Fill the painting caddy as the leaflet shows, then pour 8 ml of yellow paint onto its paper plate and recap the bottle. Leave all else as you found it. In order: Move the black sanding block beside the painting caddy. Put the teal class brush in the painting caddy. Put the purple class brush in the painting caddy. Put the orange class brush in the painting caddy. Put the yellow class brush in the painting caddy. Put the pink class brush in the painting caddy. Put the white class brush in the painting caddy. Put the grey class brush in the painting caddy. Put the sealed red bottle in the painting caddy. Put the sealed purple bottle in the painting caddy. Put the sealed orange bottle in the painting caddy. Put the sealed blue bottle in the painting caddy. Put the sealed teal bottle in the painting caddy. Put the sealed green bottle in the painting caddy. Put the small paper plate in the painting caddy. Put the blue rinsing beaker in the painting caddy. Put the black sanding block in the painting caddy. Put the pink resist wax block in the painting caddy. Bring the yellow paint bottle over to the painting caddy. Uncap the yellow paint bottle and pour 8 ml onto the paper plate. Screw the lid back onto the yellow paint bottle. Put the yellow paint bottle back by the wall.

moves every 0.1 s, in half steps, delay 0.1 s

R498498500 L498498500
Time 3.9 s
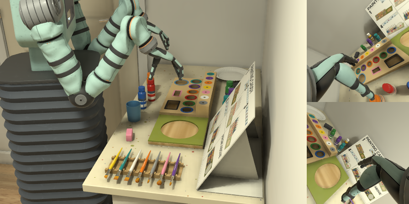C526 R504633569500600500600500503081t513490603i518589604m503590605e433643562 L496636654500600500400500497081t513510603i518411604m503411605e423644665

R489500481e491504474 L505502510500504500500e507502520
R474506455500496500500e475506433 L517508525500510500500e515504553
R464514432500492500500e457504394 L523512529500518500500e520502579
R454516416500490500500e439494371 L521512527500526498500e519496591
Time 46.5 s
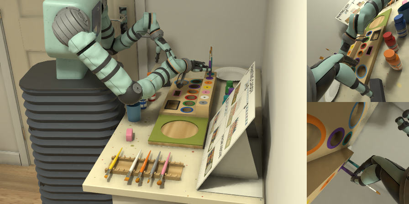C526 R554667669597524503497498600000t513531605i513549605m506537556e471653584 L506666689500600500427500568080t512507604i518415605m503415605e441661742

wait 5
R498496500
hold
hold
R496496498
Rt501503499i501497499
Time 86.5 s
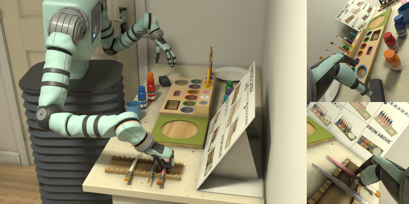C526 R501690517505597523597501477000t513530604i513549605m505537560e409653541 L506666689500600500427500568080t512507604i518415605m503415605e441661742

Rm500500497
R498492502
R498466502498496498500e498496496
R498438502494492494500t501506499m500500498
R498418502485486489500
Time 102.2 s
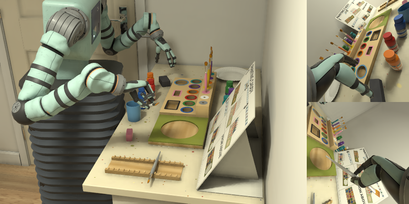C526 R492647546551586493577458549000t513529604i514548605m506537556e390652549 L506666688500600500427500568080t512507604i518415605m503415605e441661742

R540498566483474479500t502505499
R542498568483474479500
R542498566483476479500
R542498566483476479500e545526526
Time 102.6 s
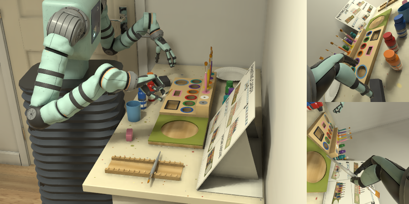C526 R502647561565575493558456569001t513529604i514548605m506537556e399659554 L506666689500600500427500568080t512507604i518415605m503415605e441661742

R542498566481474479500e547522523
R540500566481474479500e545518520
R540500566481474479500e545514518
R542498564481474479500e549512515
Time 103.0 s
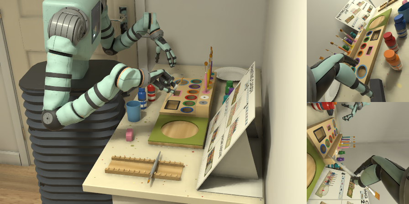C526 R512647575578563496537460584001t514529604i514548605m506537556e409664560 L506666689500600500427500568080t512507604i518415605m503415605e441661742

R542498564483474479500e551508515
R540500564483474481500e551508513
R540498564481474481500
R542498564481476479500
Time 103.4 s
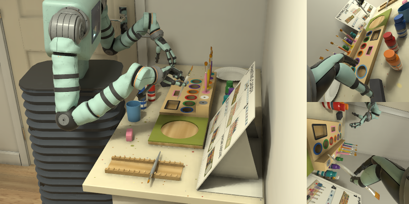C526 R522647590587550504513469594001t514529604i514548605m506537556e420666563 L506666689500600500427500568080t512507604i518415605m503415605e441661742

R541498562483476479500
R541500562481474479500e557498513
R541500562481474479500e561496515
R541502562481474481500e561492515
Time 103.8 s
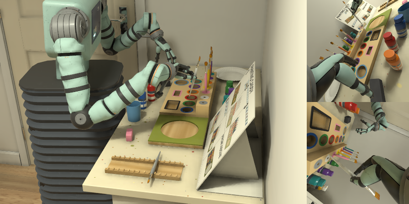C526 R532647605592537515491483598001t514529604i514548605m506537556e433666566 L506666689500600500427500568080t512507604i518415605m503415605e441661742

R541506560483476481500t499506499
R533514548487484487500
R522520535492490492500
R509514518
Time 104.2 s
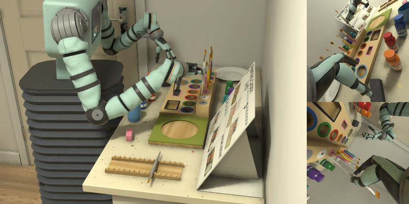C526 R542649618592527527473498596000t513529605i514548605m506537556e445665569 L506666689500600500427500568080t512507604i518415605m503415605e441661742

R500504504
hold
hold
hold
Rt501505498
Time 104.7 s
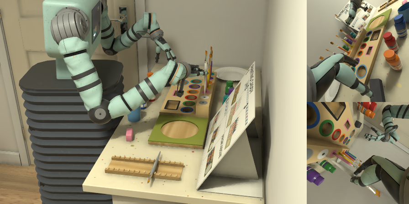C526 R543651620592526528471500596000t512530605i514548605m506537556e446665570 L506666689500600500427500568080t512507604i518415605m503415605e441661742

R498498496
hold
hold
hold
